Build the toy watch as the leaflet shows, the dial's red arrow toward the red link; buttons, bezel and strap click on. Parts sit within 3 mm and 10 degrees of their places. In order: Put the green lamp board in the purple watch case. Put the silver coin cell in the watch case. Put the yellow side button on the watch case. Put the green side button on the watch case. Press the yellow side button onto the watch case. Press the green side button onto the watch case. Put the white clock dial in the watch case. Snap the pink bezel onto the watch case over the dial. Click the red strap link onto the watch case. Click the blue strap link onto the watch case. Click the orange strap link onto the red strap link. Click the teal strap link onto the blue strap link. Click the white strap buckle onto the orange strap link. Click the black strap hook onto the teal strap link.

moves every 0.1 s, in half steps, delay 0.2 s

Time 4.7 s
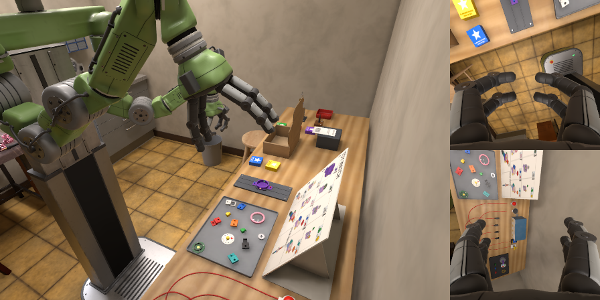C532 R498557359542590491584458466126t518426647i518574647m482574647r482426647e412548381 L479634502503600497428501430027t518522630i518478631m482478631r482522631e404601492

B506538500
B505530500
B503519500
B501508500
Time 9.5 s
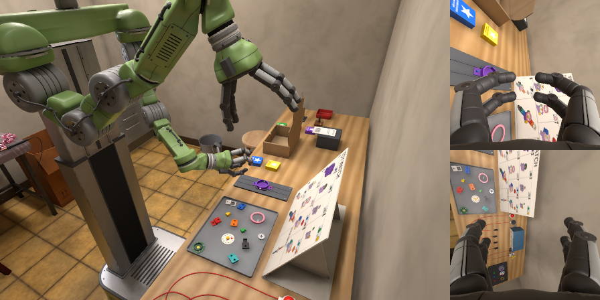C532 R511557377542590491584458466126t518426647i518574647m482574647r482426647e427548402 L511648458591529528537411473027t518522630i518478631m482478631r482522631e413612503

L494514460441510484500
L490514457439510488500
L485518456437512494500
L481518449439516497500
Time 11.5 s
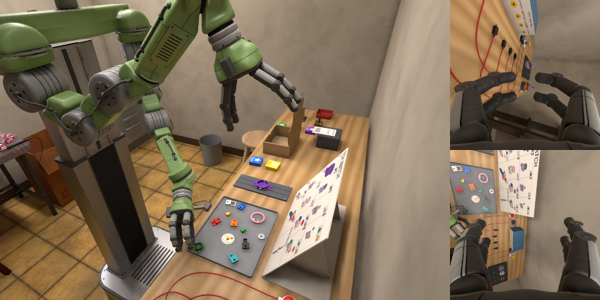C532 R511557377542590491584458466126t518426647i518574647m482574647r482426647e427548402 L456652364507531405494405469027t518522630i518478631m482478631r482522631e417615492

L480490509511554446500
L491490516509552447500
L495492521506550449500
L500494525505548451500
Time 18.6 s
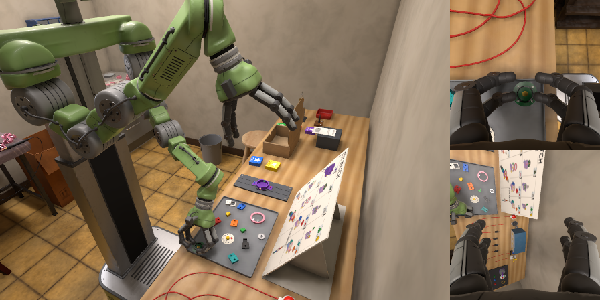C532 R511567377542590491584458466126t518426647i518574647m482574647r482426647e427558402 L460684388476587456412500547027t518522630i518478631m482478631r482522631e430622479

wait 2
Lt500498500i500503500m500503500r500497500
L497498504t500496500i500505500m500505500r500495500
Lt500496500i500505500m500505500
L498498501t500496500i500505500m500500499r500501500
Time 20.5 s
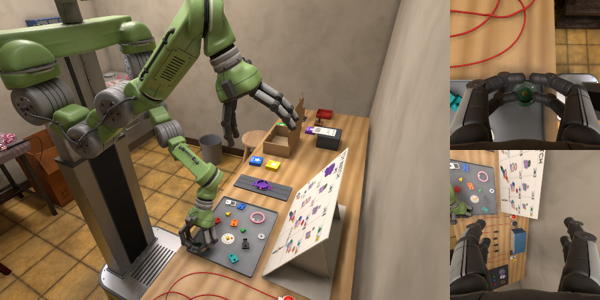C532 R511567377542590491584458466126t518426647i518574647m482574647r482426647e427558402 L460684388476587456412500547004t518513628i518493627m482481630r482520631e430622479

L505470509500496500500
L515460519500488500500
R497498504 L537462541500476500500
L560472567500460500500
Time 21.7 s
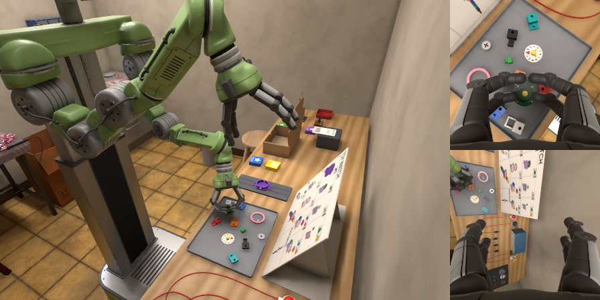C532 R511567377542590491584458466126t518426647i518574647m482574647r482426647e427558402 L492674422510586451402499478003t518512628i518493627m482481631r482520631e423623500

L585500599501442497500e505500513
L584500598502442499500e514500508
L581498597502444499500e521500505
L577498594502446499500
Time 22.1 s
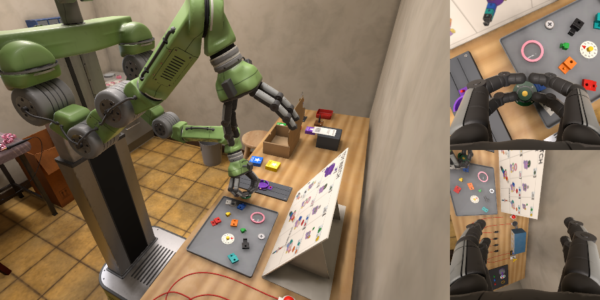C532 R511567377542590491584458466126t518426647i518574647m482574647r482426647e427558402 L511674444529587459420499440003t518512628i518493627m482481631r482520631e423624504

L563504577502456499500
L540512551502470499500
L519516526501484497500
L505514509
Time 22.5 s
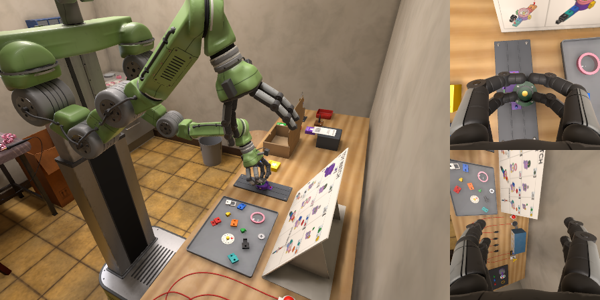C532 R511567377542590491584458466126t518426647i518574647m482574647r482426647e427558402 L528674464542587473448499415003t518512628i518493627m482481631r482520631e428623505

L498508501
L497502499502500499500
hold
hold
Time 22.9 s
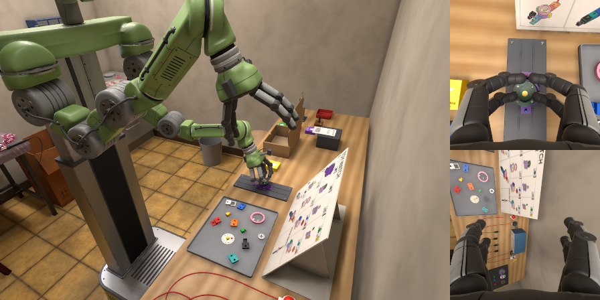C532 R511567377542590491584458466126t518426647i518574647m482574647r482426647e427558402 L530678467544586476454499411003t518512628i518493627m482481631r482520631e428624505

hold
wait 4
L496502497500498500500
L494508497500494500500
L495510498
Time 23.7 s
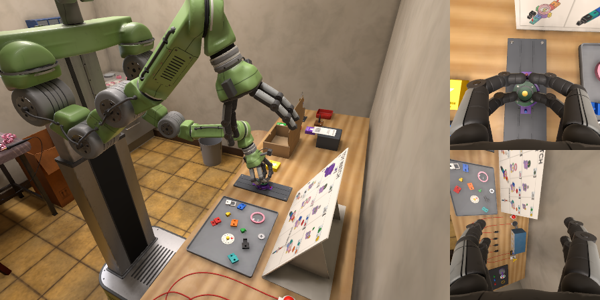C532 R511567377542590491584458466126t518426647i518574647m482574647r482426647e427558402 L530678467545587477454500411003t518512628i518493627m482481631r482520631e428624505

L497510499
L497510499
L498508501
L498506501
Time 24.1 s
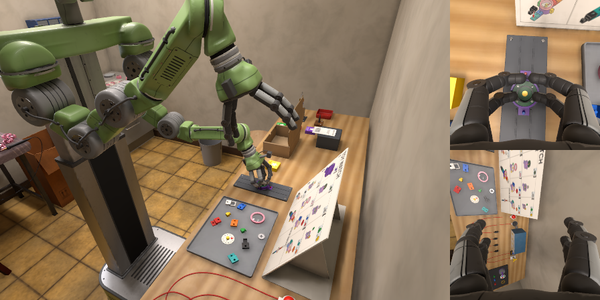C532 R511567377542590491584458466126t518426647i518574647m482574647r482426647e427558402 L530680467545587478456500410003t518512628i518493627m482481631r482520631e428625505

hold
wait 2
Lt500501500i500499501m500508496r500491496
Lt500505501i500493502m500504498r500496498
L497500499t500508502i500487503m500499499r500500499
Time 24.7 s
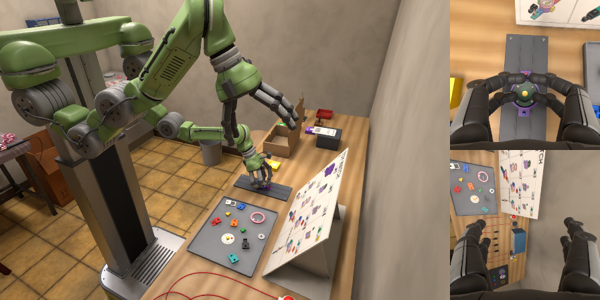C532 R511567377542590491584458466126t518426647i518574647m482574647r482426647e427558402 L530681467545587478456500410003t518512628i518493627m482481631r482520631e428625505

L498498501t500508502i500486503m500497500r500502500
L498488501
L498478501r500503500
L496474500r500501500
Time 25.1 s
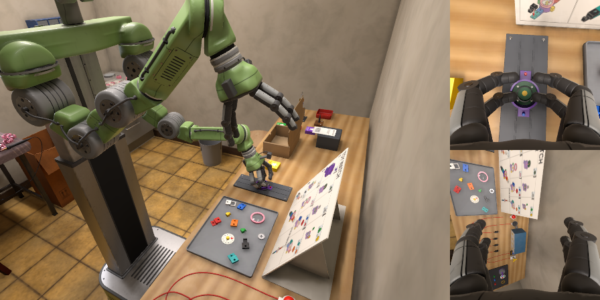C532 R511567377542590491584458466126t518426647i518574647m482574647r482426647e427558402 L530681467545587478456500410023t518520630i518481630m482479630r482520630e428625505

L496474497
L497482486501502502500
L496490468502504504500
L492496436504506507500
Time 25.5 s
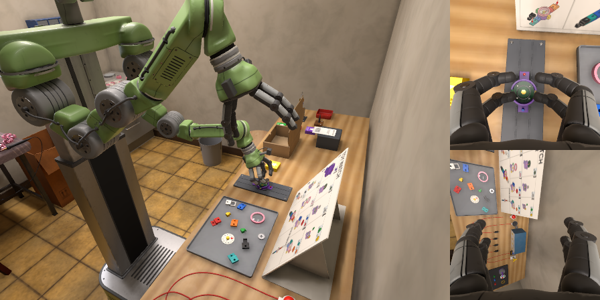C532 R511567377542590491584458466126t518426647i518574647m482574647r482426647e427558402 L530676466545587478456500410028t518522631i518478630m482478630r482522630e428624505

L487498407505510509500
L486498391506512511500
L486500387506512511500
L485500385506512511500
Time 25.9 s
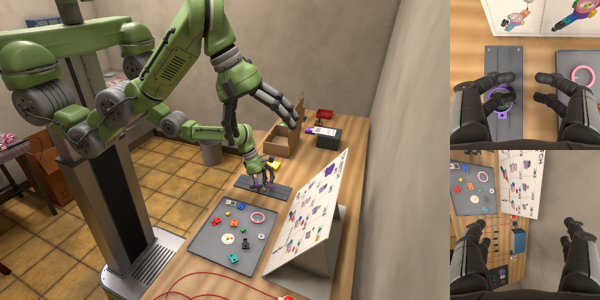C532 R511567377542590491584458466126t518426647i518574647m482574647r482426647e427558402 L528676450539590479451500413028t518522631i518478630m482478630r482522630e433621500

L485500385506512511500
L485500385506512511500
L484502388506512511500
L485508390506510511500
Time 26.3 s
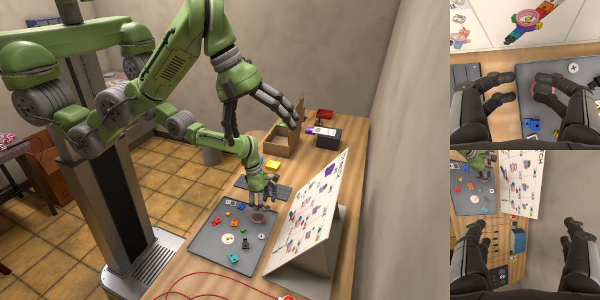C532 R511567377542590491584458466126t518426647i518574647m482574647r482426647e427558402 L525676425530594481444501417028t518522631i518478630m482478630r482522630e443615486

L487514398505510509500
L489514426503508505500
L493514458502504504500
L496510484
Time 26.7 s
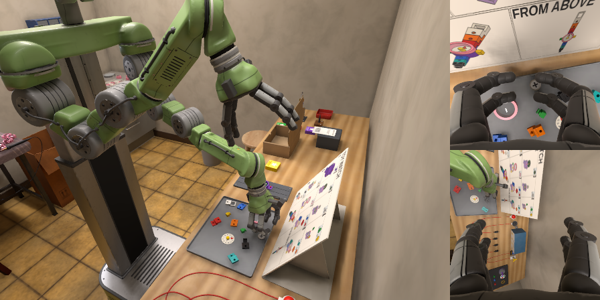C532 R511567377542590491584458466126t518426647i518574647m482574647r482426647e427558402 L522679402521596484438501422028t518522631i518478630m482478630r482522630e453604467

L497502499
hold
hold
L499500503
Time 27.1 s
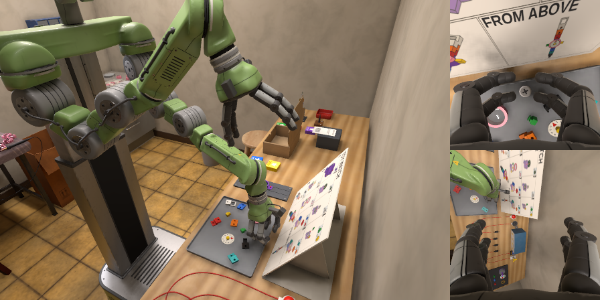C532 R511567377542590491584458466126t518426647i518574647m482574647r482426647e427558402 L521681398520597484437500422028t518522631i518478630m482478630r482522630e456600462

hold
hold
hold
hold
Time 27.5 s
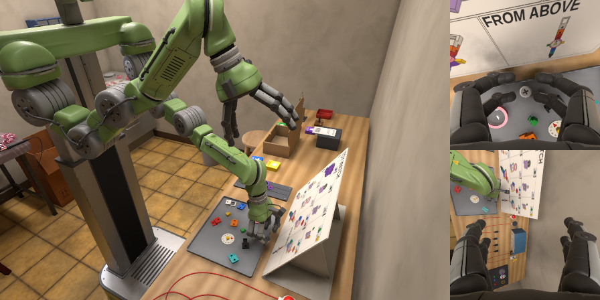C532 R511567377542590491584458466126t518426647i518574647m482574647r482426647e427558402 L522681398520597484437500422028t518522631i518478630m482478630r482522630e456601462

L496496505
hold
L497496504
hold
hold
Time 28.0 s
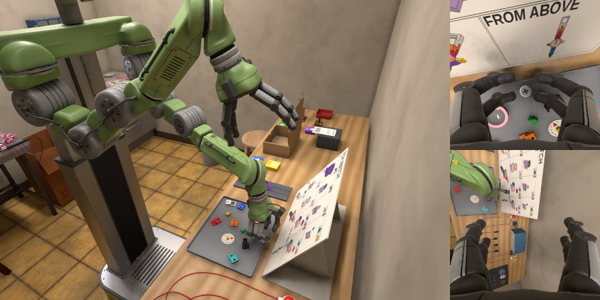C532 R511567377542590491584458466126t518426647i518574647m482574647r482426647e427558402 L521681398520597484437500422028t518522631i518478630m482478630r482522630e456601462

hold
L495508503t500499500i500501500m500501500r500499500
L492518502
L494520501
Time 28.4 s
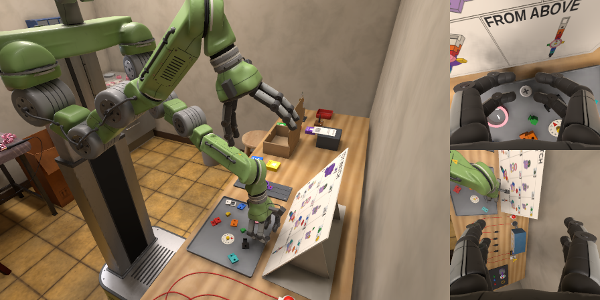C532 R511567377542590491584458466126t518426647i518574647m482574647r482426647e427558402 L522681398520597484437500422028t518522631i518478630m482478630r482522630e456601462

L496516502
L497510504
L497506504
L497506504
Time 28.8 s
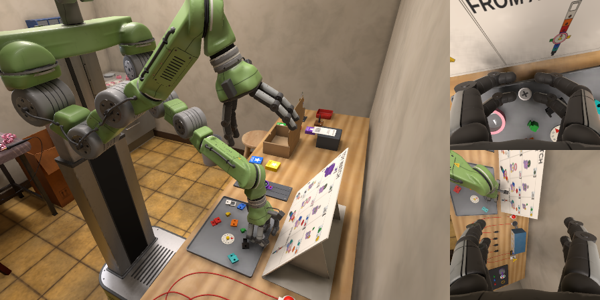C532 R511567377542590491584458466126t518426647i518574647m482574647r482426647e427558402 L521686398520597484437500423026t518521631i518479630m482479630r482521630e456602461

L496504502
L496502502
hold
Le498516505
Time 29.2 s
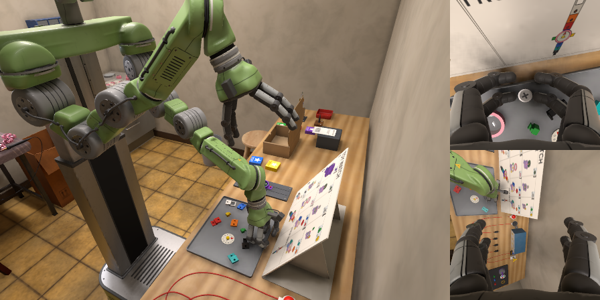C532 R511567377542590491584458466126t518426647i518574647m482574647r482426647e427558402 L521687398520597484437500422026t518521631i518479630m482479630r482521630e457602461

Lr500500501
Lm500500501
Lt500498500i500502501m500502501r500498501
L497498504t500495500i500504500m500504500r500496500e501506502
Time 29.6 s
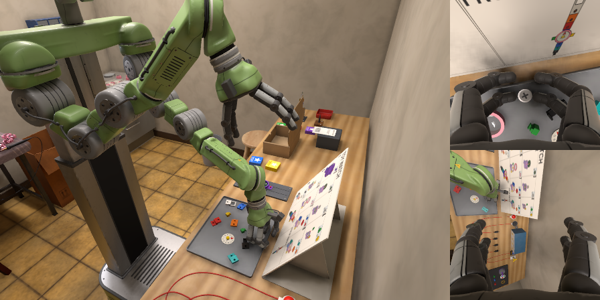C532 R511567377542590491584458466126t518426647i518574647m482574647r482426647e427558402 L521687398520597484437500423026t518521631i518479630m482479630r482521630e456603461

L497494504i500505500m500505500r500495500
Lt500496500i500505500m500505500r500495500
Lt500497500i500505500m500499500r500501500
Li500504500m500499500
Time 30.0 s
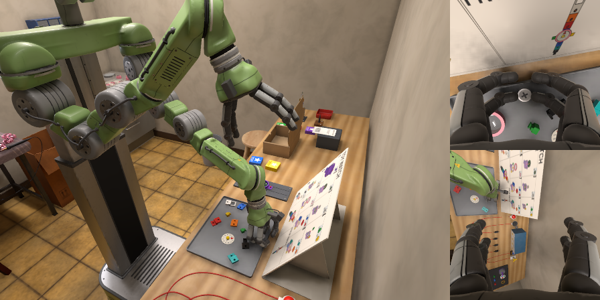C532 R511567377542590491584458466126t518426647i518574647m482574647r482426647e427558402 L521686398520597484437500422017t518516631i518483630m482482630r482517630e456604462

Lt500497500i500503500
Lt500501499i500502499m500504499r500496499
Lt500499498i500505497m500508497r500492497
Lt500499500i500501500m500502500r500498500
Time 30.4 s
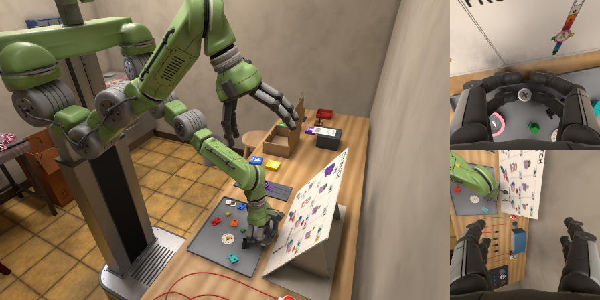C532 R511567377542590491584458466126t518426647i518574647m482574647r482426647e427558402 L521687398520597484437500422010t518513631i518487630m482482631r482519630e456604462

Lt500499500i500502500m500503499r500498499
Lt500498499i500503499m500506497r500495497
Lt500498499i500504498r500494497
Lt500498499
L496496502
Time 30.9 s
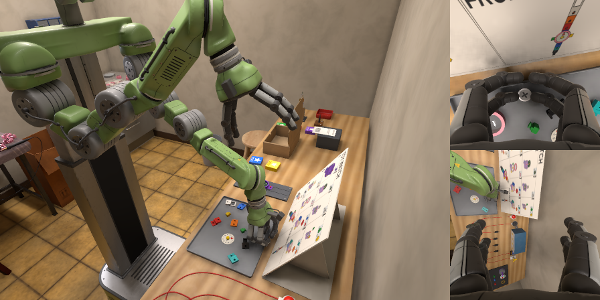C532 R511567377542590491584458466126t518426647i518574647m482574647r482426647e427558402 L521686398520597484437500422006t518512629i518491629m482483631r482517630e456604462

L496494502
L497488504
L497480504
L500474509
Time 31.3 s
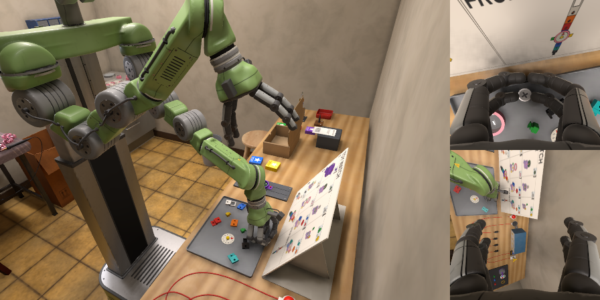C532 R511567377542590491584458466126t518426647i518574647m482574647r482426647e427558402 L521686398520597484437500422001t518511629i518493628m482483630r482517630e456604462

L501468522
L503468546500496500500
L507476578500492500500e483530553
L512486601500490500500e483540564
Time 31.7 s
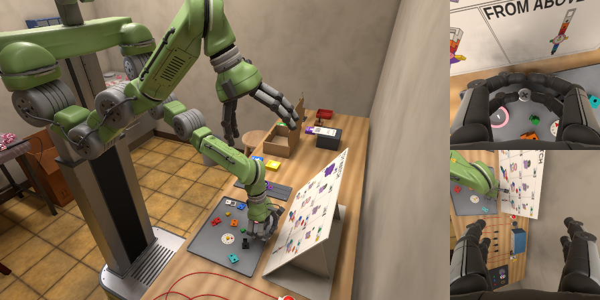C532 R511567377542590491584458466126t518426647i518574647m482574647r482426647e427558402 L521681400520597484437500423001t518511628i518493628m482483630r482517630e455605464

L514494613500490500500
L515500618500490500500
L515500618501490502500
L515500615501490502500
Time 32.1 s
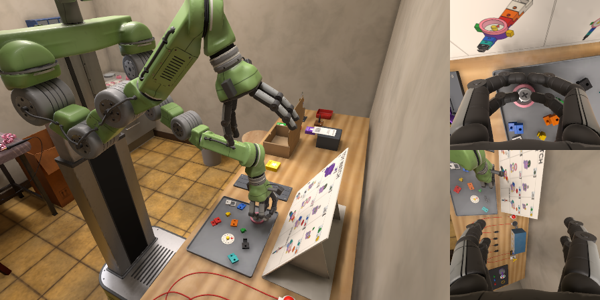C532 R511567377542590491584458466126t518426647i518574647m482574647r482426647e427558402 L524678420521596485442500418001t518511628i518493628m482483630r482517630e450612478

L515500615500488500500
L513500614502488499500
L513498610503490501500
L512500592503492501500
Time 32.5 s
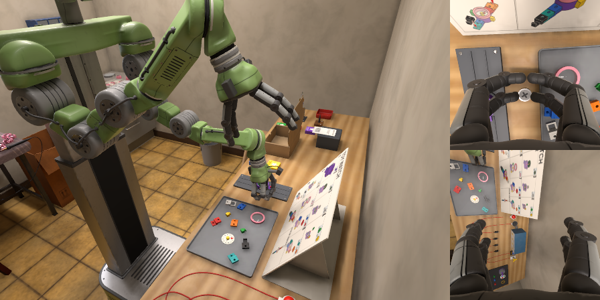C532 R511567377542590491584458466126t518426647i518574647m482574647r482426647e427558402 L527678445522596486449499414001t518511628i518493628m482483630r482517630e445617491

L507508562502494499500
L502510533
L501510513
L499506503
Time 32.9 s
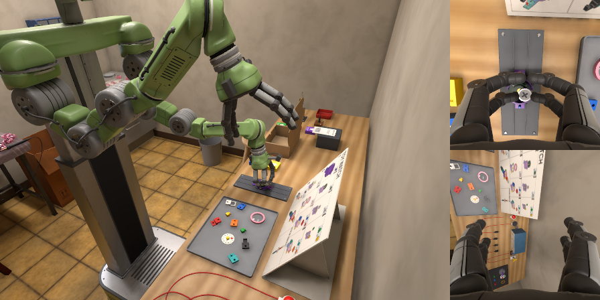C532 R511567377542590491584458466126t518426647i518574647m482574647r482426647e427558402 L530679465523597488454500411001t518511628i518493628m482483630r482517630e443619499

L497502499
hold
hold
hold
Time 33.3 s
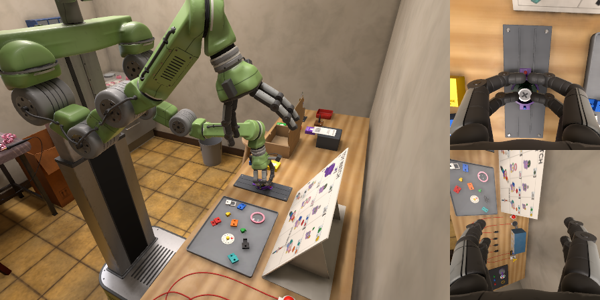C532 R511567377542590491584458466126t518426647i518574647m482574647r482426647e427558402 L530680467523597488454500411001t518511628i518493628m482483630r482517630e442620499

hold
hold
L498500496
hold
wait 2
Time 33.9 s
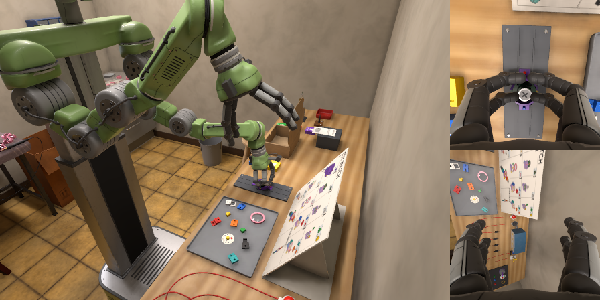C532 R511567377542590491584458466126t518426647i518574647m482574647r482426647e427558402 L530681466523597488454500411001t518511628i518493628m482483630r482517630e442620499

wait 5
L499506503505500513500
L501510502511500524500
L503508501509498516500
L498506501
L497500499500500500500
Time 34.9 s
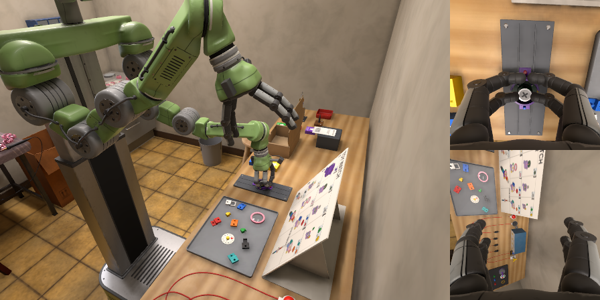C532 R511567377542590491584458466126t518426647i518574647m482574647r482426647e427558402 L530682467515599492454500411001t518511628i518493628m482483630r482517630e448617497

L497496499
L500498500499500498500
L500500500497500495500
L498498501494500489500
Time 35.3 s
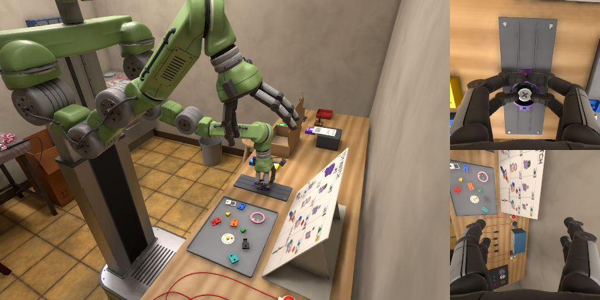C532 R511567377542590491584458466126t518426647i518574647m482574647r482426647e427558402 L531683467512599494455500411001t518511628i518493628m482483630r482517630e450616497

L494496501491500484500
L494496501492500486500
L496500502497500490500
L498500501
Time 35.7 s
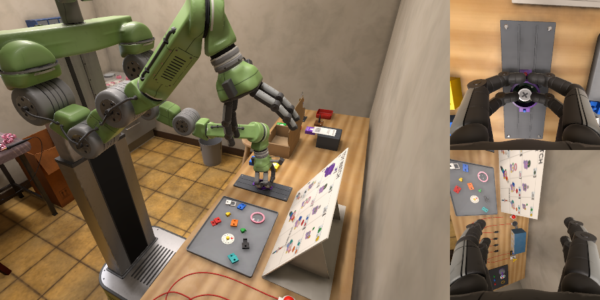C532 R511567377542590491584458466126t518426647i518574647m482574647r482426647e427558402 L531683467519598490455500411001t518511628i518493628m482483630r482517630e445619498

L498500501500500500500
hold
hold
hold
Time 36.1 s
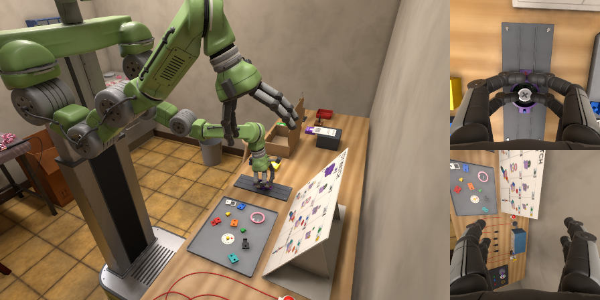C532 R511567377542590491584458466126t518426647i518574647m482574647r482426647e427558402 L531683467523597488455500411001t518511628i518493628m482483630r482517630e443620499

L497498499
L497496499t500502501i500497501m500504498r500496498
Lt500505501i500492502m500501499r500498499
L498494501t500507502i500489503m500499500r500501500
L498488501
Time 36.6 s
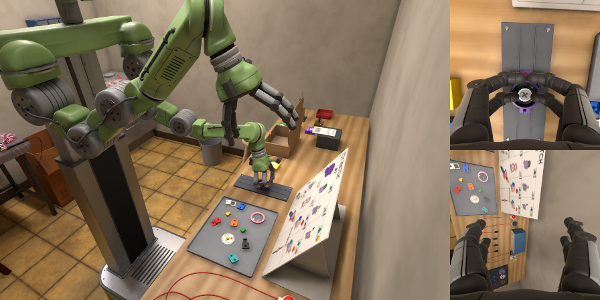C532 R511567377542590491584458466126t518426647i518574647m482574647r482426647e427558402 L531683467523597488455500411003t518511629i518492628m482483630r482517630e443620499

L498486501
hold
L497496499
hold
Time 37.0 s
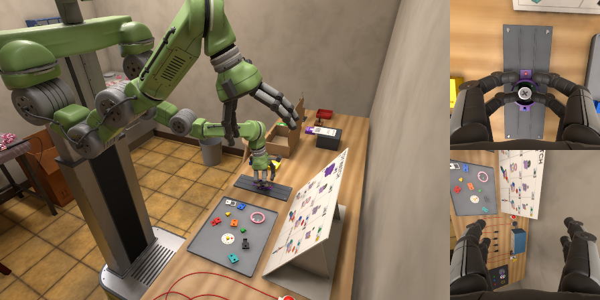C532 R511567377542590491584458466126t518426647i518574647m482574647r482426647e427558402 L531681467523597488455500411019t518518631i518483631m482482630r482518630e443619499

hold
L500500500t500496500i500503500m500502500r500497500
L500502500t500494500i500505500m500505500r500495500
L500502500i500505500
Lt500496500i500505500m500505500r500495500
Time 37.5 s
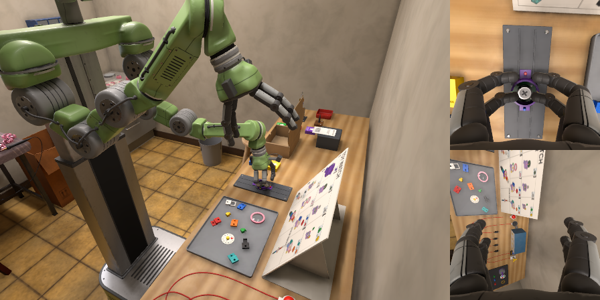C532 R511567377542590491584458466126t518426647i518574647m482574647r482426647e427558402 L531681466523597488455500411018t518517631i518483631m482483630r482518630e443619499

L498502501t500497500i500505500m500505500r500495500
Li500505500m500505500r500495500
L497502499t500497500i500505500m500505500r500495500
L497504499t500496500i500505500m500505500r500495500
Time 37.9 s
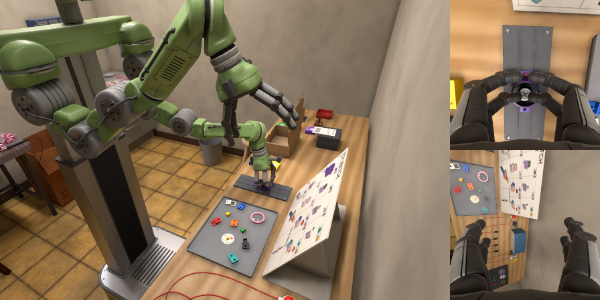C532 R511567377542590491584458466126t518426647i518574647m482574647r482426647e427558402 L531682467523597488455500411006t518511631i518489631m482489630r482512631e443619499

L497508499t500496500i500504500m500504500r500495500
L498512501t500498499i500501499m500501500r500499500
L498516501t500498498i500504497m500503498r500497498
L498516501i500505497m500504498r500496498
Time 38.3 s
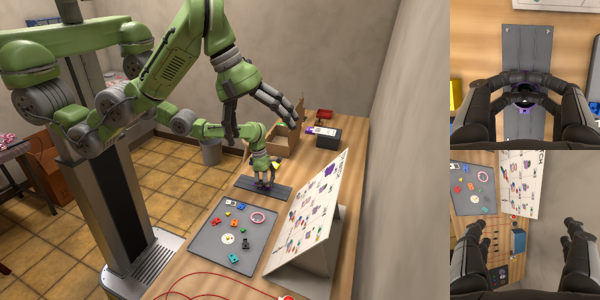C532 R511567377542590491584458466126t518426647i518574647m482574647r482426647e427558402 L531683466523597488455500411000t518507631i518494631m482494630r482507630e443620499

Lm500503499
L496514500m500503500r500497500
hold
Li500503498m500502500
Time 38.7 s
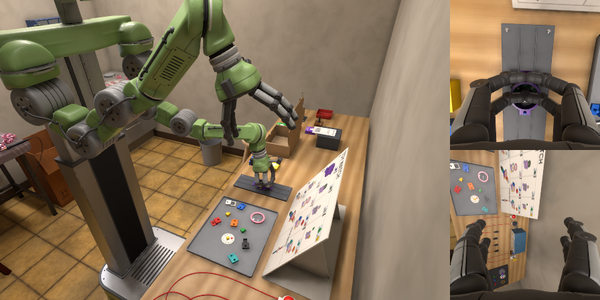C532 R511567377542590491584458466126t518426647i518574647m482574647r482426647e427558402 L531683466523597488455500411000t518507630i518495630m482494629r482506629e444620499

L496512502t500499499r500498500
L496504502t500501499i500499499m500499500r500501500
L496494500t500506500i500493500m500492501r500507501
L496486500t500509501i500489501m500489502r500511502
L498478501t500508501i500490501m500490501r500509501
L496472502
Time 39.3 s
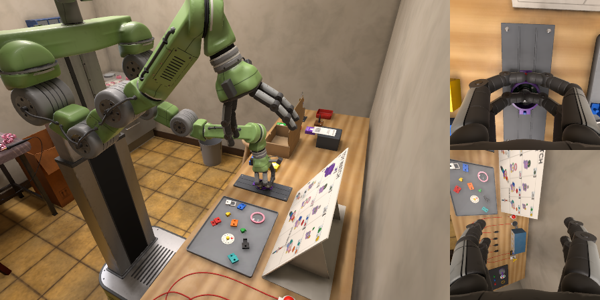C532 R511567377542590491584458466126t518426647i518574647m482574647r482426647e427558402 L531683466523597489455500411000t518509630i518493630m482492629r482508630e444620499

L496472500500502500500m500498500
L497478495500510500500
L499486487499520498500m500501500
L498492476499538498500t500499500
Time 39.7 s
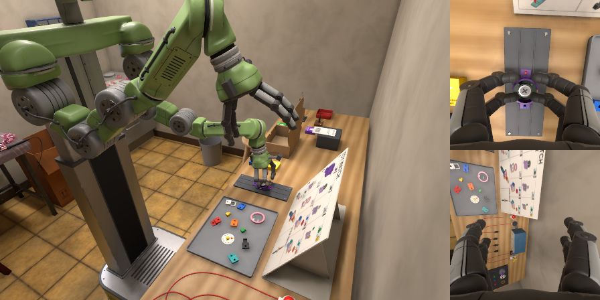C532 R511567377542590491584458466126t518426647i518574647m482574647r482426647e427558402 L531678467523597488454500411018t518517631i518483631m482483630r482517631e443618499

L496494468499556498500r500499500
L491496464496566497500
L489498463496570497500
L488498466496572497500i500501500
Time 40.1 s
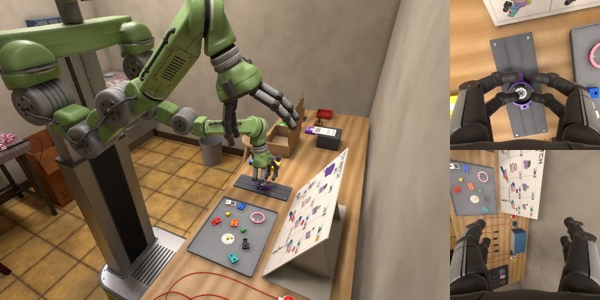C532 R511567377542590491584458466126t518426647i518574647m482574647r482426647e427558402 L531676461520596482432500427017t518517631i518483631m482484630r482517631e445618498

L488496466496572500500
L487498468496572500500
L484498470496572500500
L481498474496572500500
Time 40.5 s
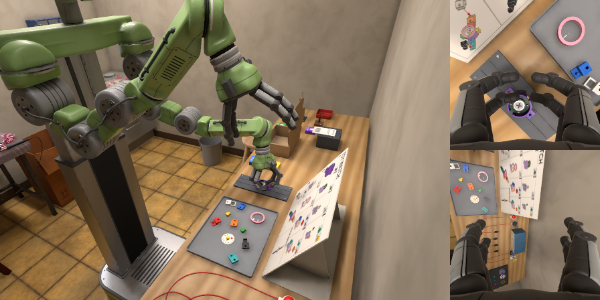C532 R511567377542590491584458466126t518426647i518574647m482574647r482426647e427558402 L528676453508596472404500472017t518516631i518483631m482484630r482516631e450616497

L482496476496570500500
L480496477496570500500
L479498479496572502500
L479498482496572502500
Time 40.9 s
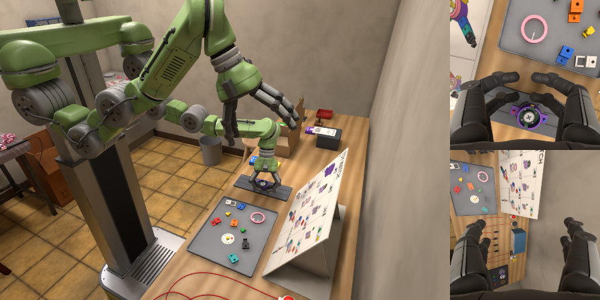C532 R511567377542590491584458466126t518426647i518574647m482574647r482426647e427558402 L525676447491595469403500526016t518516631i518484631m482484630r482516631e457613493

L480496484496570502500
L478496485498570501500
L479496487499572503500
L477498488499572503500
